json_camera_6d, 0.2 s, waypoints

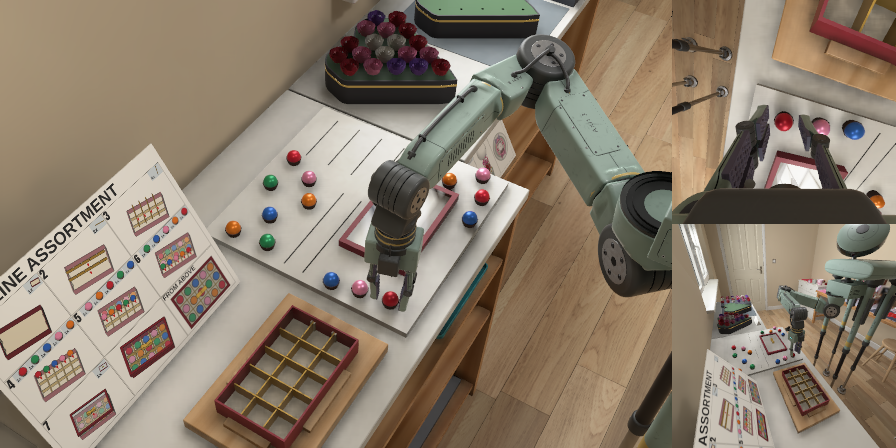R 91 114 1399, 0 67 75, -97 -19 17, 38. Base. Camera 1183, 0 -66 -75
{"arm": {"position": [0.091, 0.114, 1.399], "rotation": [-0.255, 0.720, -0.645, -0.967, -0.192, 0.168], "gripper": 0.038}, "base": [0.000, 0.000, 0.000]}

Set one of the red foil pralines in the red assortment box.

{"arm": {"position": [0.093, 0.115, 1.414], "rotation": [-0.229, 0.725, -0.649, -0.973, -0.173, 0.151], "gripper": 0.039}, "base": [0.000, 0.000, 0.000]}
